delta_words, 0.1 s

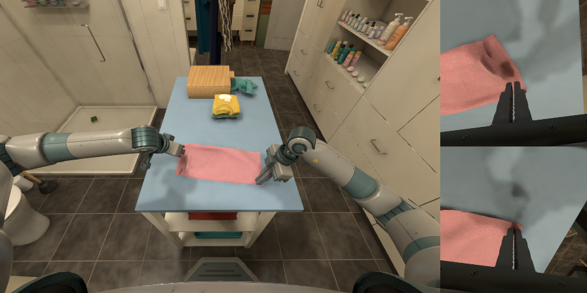R 161 621 336, -31 95 0, 4 1 -100, 4. L -174 593 469, 19 85 50, -93 0 37, 4. Base. Head 0 50. Camera 639, 0 77 64, 100 0 0

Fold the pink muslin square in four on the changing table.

R right 1 down 5 tipaway 0 open 3 L right 9 up 18 near 7 tipaway 0 open 3 B500500500 E499500
